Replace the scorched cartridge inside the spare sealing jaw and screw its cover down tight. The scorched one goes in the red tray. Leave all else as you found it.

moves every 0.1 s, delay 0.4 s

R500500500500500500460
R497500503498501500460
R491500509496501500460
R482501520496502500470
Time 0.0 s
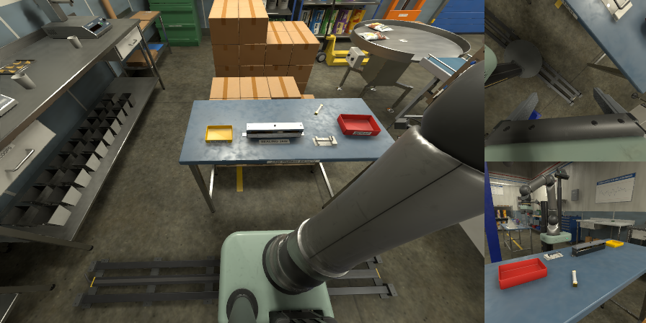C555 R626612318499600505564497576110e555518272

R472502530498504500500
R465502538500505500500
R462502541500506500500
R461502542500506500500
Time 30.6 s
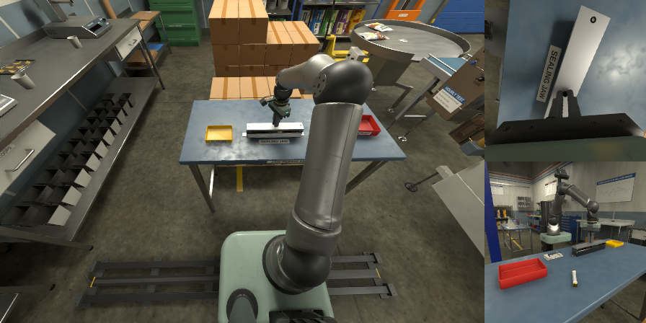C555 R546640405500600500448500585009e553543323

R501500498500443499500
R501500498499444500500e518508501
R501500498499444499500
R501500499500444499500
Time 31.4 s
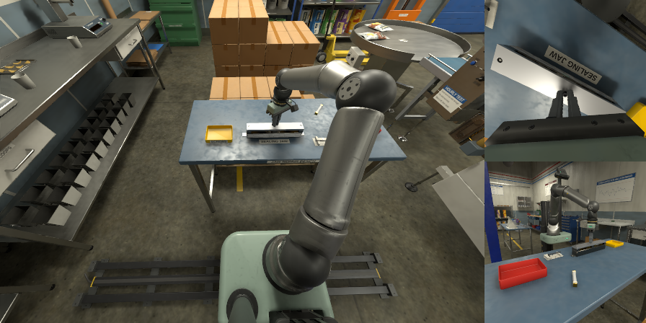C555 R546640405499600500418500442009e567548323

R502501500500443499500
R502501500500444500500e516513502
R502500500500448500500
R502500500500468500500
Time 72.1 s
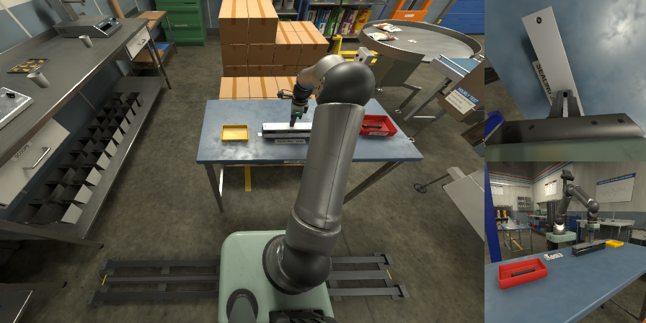C555 R567640405500600500521500598008e553544323

R500501500500511500500
hold
hold
R500501499500499500510
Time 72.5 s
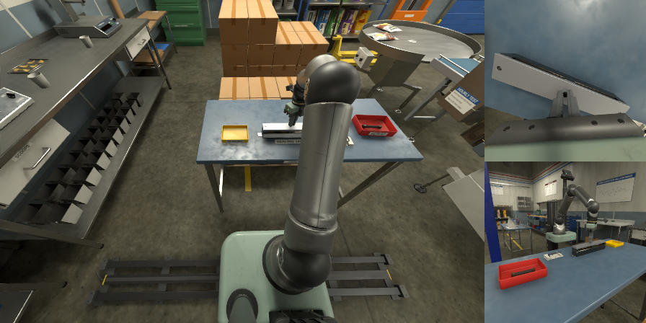C555 R567640405500600500588500548008e547544325

R500501499500499500508
hold
hold
R500500501500495500500
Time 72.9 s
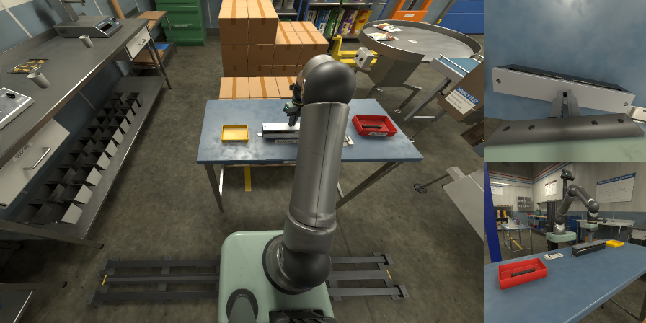C555 R567640405500600500596500530008e546544325

R500500501500475500500
R500500500500455500500
R500499500500446500500
R500500500500443500500
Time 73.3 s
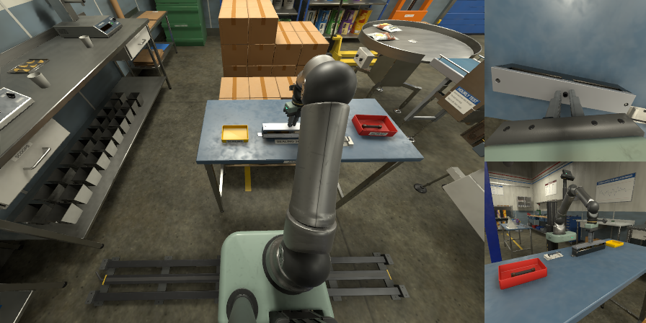C555 R567640404500600500595500530016e546544325

R500500500500443500500
R501500500500444500500e518501497
R500500500500444500500
R500500500500443500500
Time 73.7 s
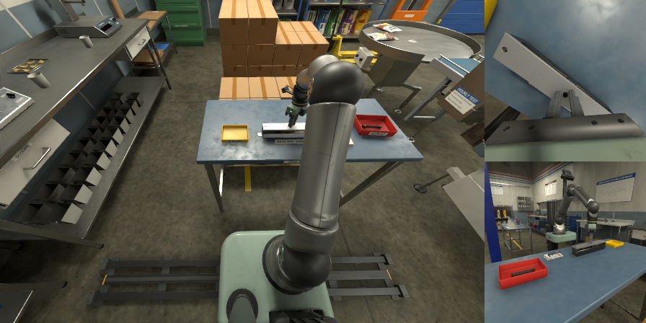C555 R567640405500600500563500578016e550544324

R500500500500443500500
R500500500500444500500
R500500500500444500500
R500501500500444500500e518505498
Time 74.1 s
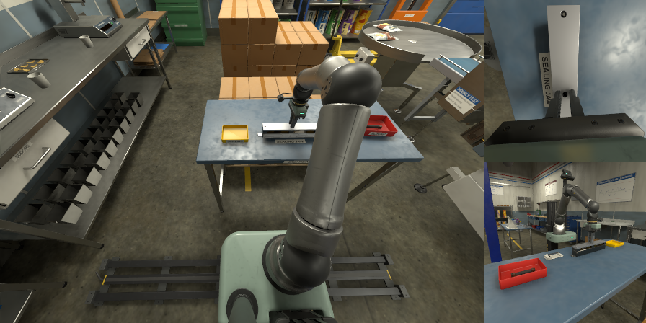C555 R567640405500600500481500598016e557544323

R500501500500444500500
R500500499500444500500
R499500499500443500500
R500500500500444500500
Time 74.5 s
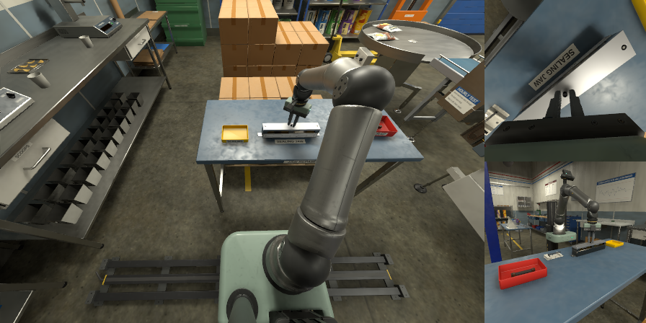C555 R567640405500600500412500548016e564545322

R500500501500444500500
R500500500500444500500e517509499
R500501500500444500500
R501500500500444500500
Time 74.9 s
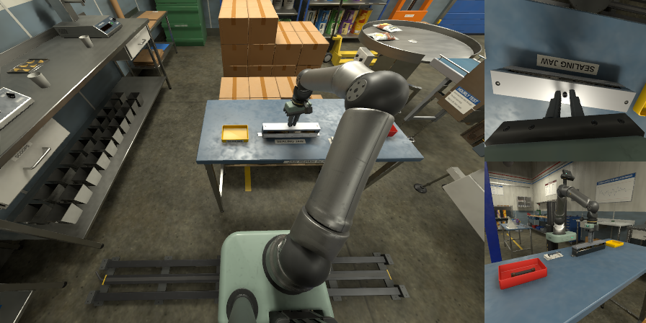C555 R567640405500600500403500474016e571547321

R500500500500443500500
R500500500501444500500e517510499
R500500500501444500500
R500500500500448500500
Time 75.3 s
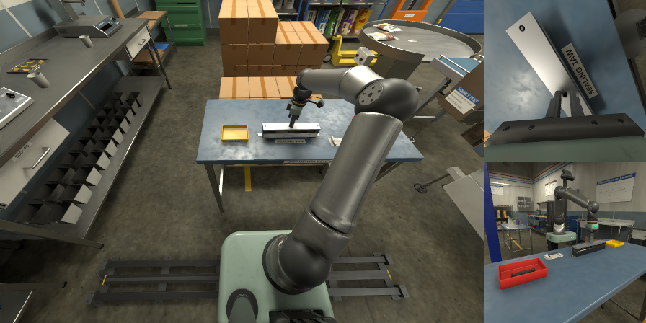C555 R567640405500600500458500409016e578551320

R500500500500468500500
R500500500500489500484
hold
hold
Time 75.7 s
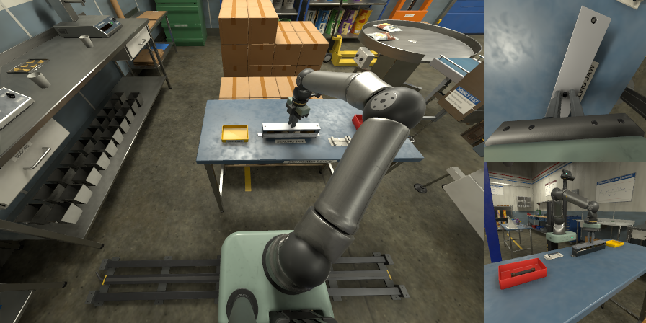C555 R567640405500600500552500415016e585555320

hold
R500501500500504500500
R500501500500524500500
R500501500500546500500
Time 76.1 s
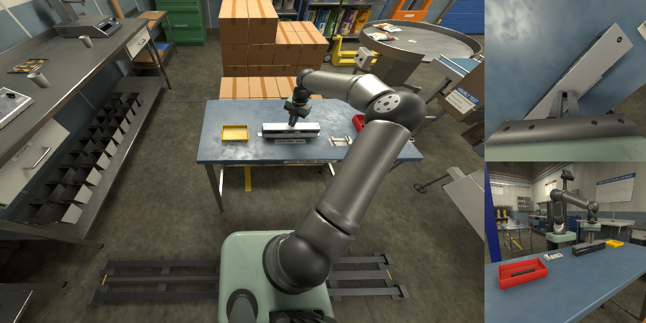C555 R567640405500600500574500433009e587557320

R500501500500555500500e488491500
R500501500500556500500
R500501500500556500500
R500501500499556500500
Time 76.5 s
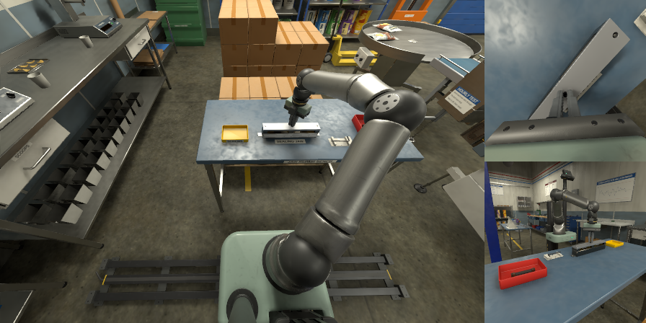C555 R567640405500600500562500422008e585555320

R500501500499557500500
R500501500500557500500
R500501500500556500500e488494501
R500501500500556500500
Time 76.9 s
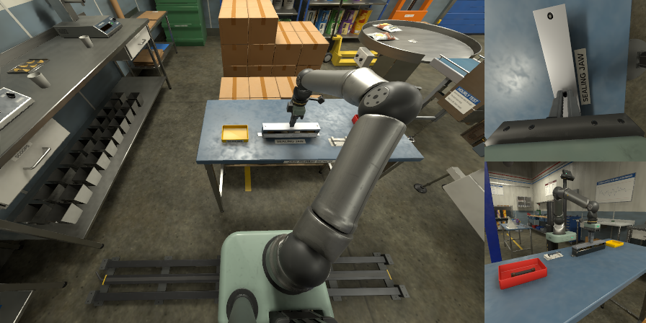C555 R567640405500600500482500402008e579551320

R500501500500556500500
R500501500500557500500
R500501500500556500500
R500501500500556500500
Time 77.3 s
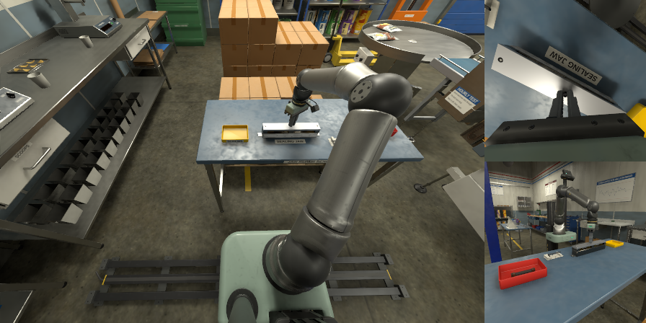C555 R567640405500600500418500442008e572548321

R500501500500556500500
R500501500500557500500e488499502
R500501500500557500500
R500501500500556501500
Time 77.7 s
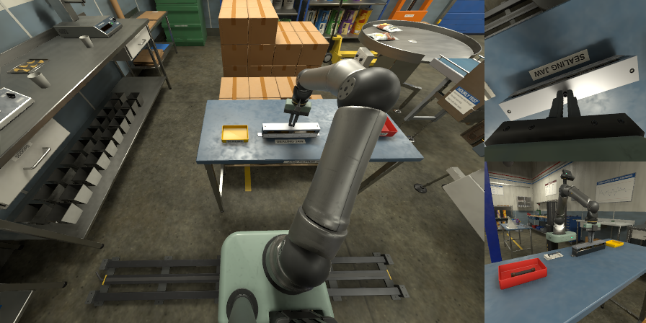C555 R567640405500600500406500535008e565545322

R500501500500556500500
R500501500500556500500
R500501500500556500500
R500501500500556500500
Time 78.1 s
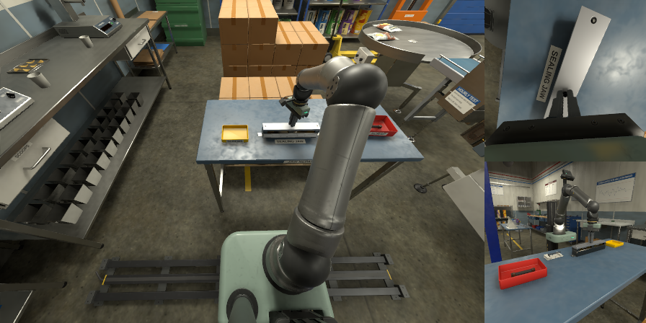C555 R567640405500600500457500590008e558544322

R500501500500556500500e488501503
R500501500500552500500
R500501500500532500500
R500501500500511500500
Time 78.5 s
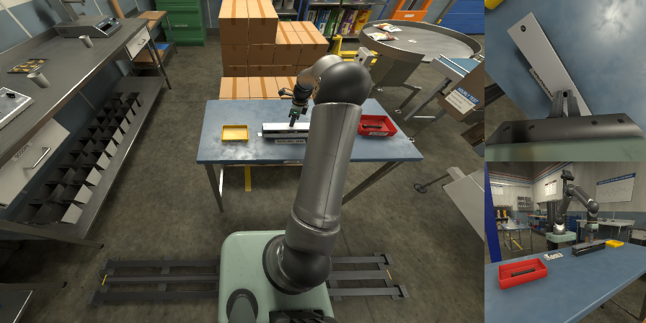C555 R567640405500600500551500586008e551544324

hold
hold
R500501500500500500510
R500501500500500500508
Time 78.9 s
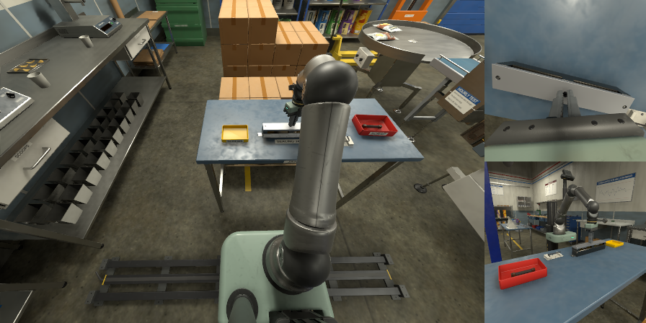C555 R567640405500600500595500532008e546544325

R500501500500495500500
R500500500500475500500
R500500500500454500500
R500500500500445500500
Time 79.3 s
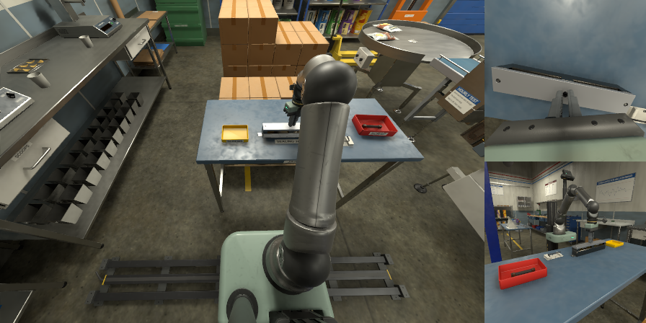C555 R567640405500600500595500530018e546544325

R500499500500444500500
R500500500500444500500
R500500500500444500500e518501497
R500500500500444500500
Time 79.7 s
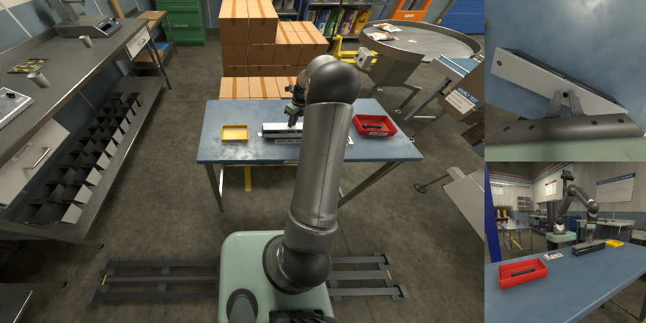C555 R567640405500600500584500554016e549544324

R501500500500443500500
R500500500500443500500
R500500500500444500500
R500500500500444500500
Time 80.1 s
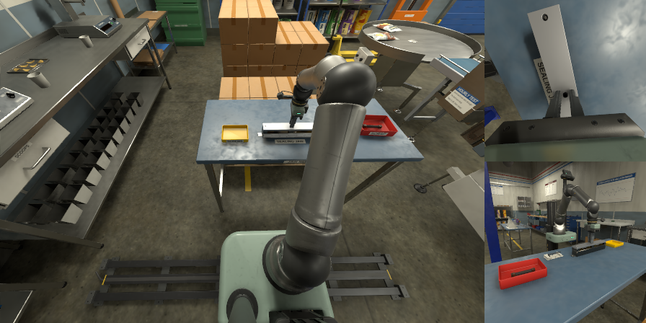C555 R567640405500600500502500600016e556544323

R500501500500444500500e518504498
R500501500500444500500
R500500500500444500500
R499500500500444500500
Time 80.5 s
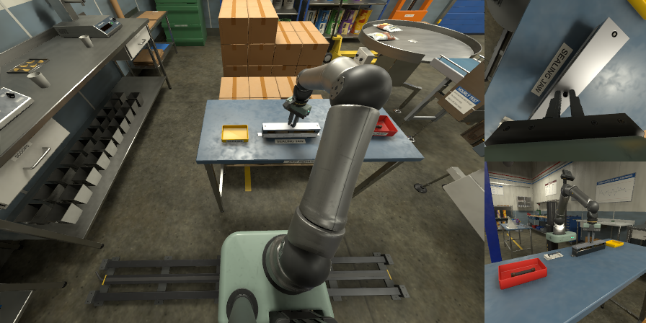C555 R567640405500600500425500566016e562545322

R500500500500443500500
R500500500500443500500
R500500500500444500500e518509499
R500500500500444500500
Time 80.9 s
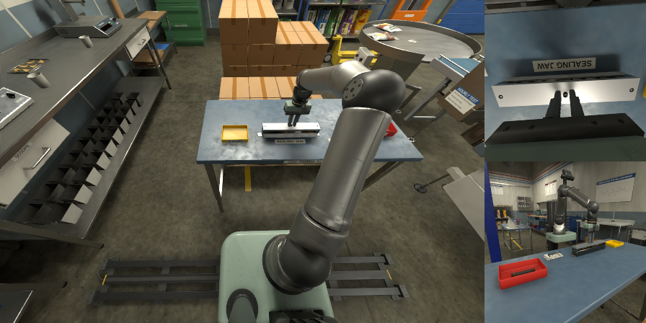C555 R567640405500600500401500485016e569547321

R501500500500444500500
R500500500500444500500
R500500500500444500500
R500501500500444500500e517512499
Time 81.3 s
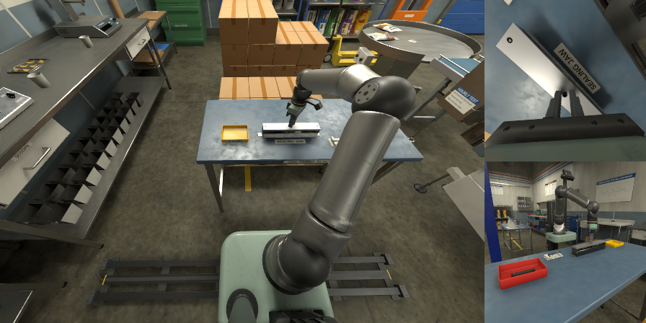C555 R567640405500600500448500414016e576550320

R499500500500447500500
R500500500500467500500
R500500500500489500484
hold
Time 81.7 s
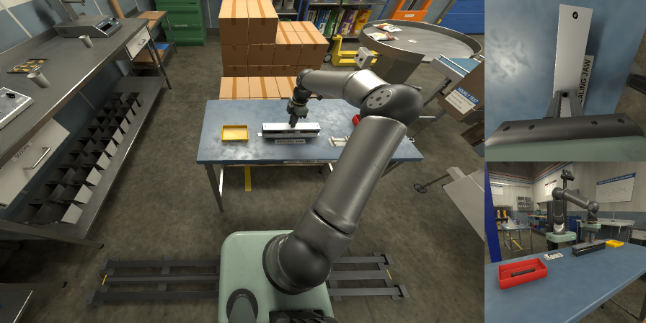C555 R567640405500600500532500405016e583554320

hold
hold
R500500500500505500500
R500500500500525500500
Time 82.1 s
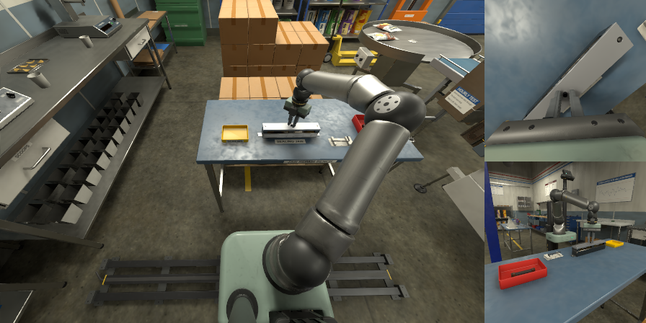C555 R567640405500600500574500433011e587557320

R500500500500546500500
R500500500500554500500
R500500500500556500500
R500500500500557500500e487491500
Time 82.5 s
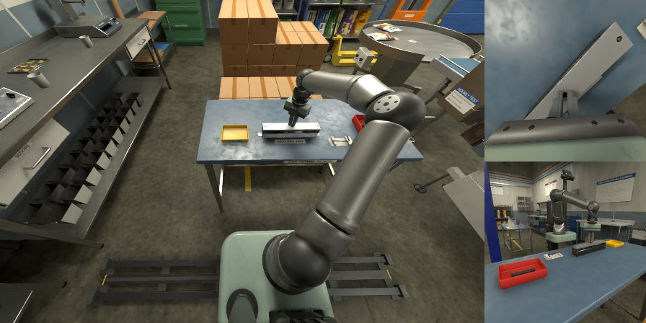C555 R567640405500600500574500432008e587557320

R500500500500556500500
R500500500500556500500
R500500500500556500500
R500500500500556500500
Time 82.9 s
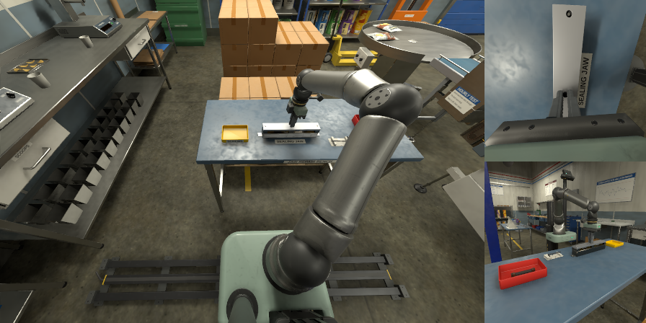C555 R567640405500600500514500401008e580552320

R500500500499556500500e486495502
R500500500499557500500
R500500500500557500500
R500500500500556500500
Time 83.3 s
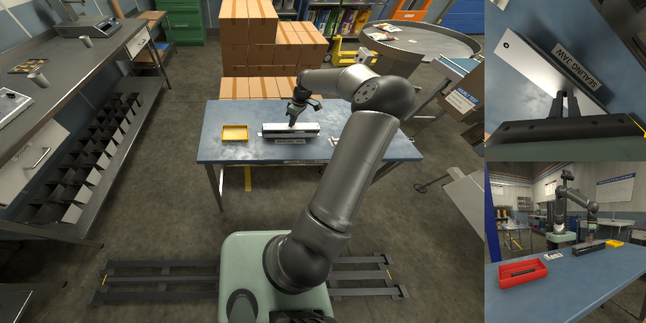C555 R567640405500600500425500433008e574548320

R500500500500556500500
R500500500500556500500e487498502
R500500500499556500500
R500500500499557500500
